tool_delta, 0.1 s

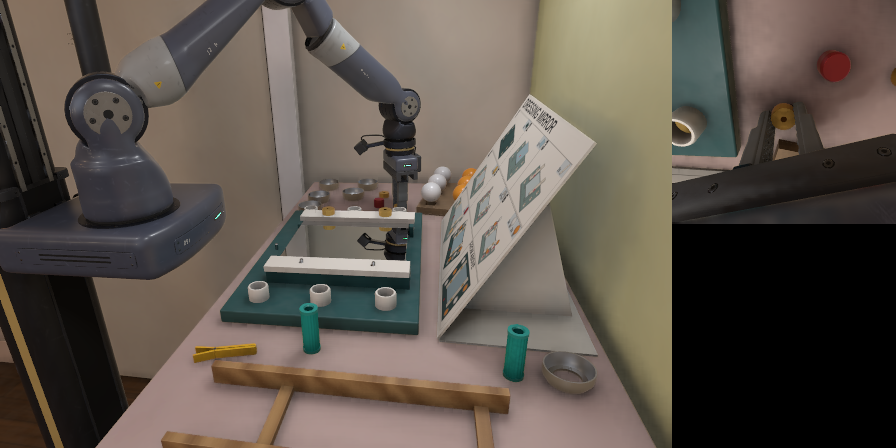R 129 355 981, 1 100 0, -16 0 99, 23. Base. Camera 375, -2 37 93, 100 5 0

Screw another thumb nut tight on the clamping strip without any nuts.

R501500465500500500477 B500500500
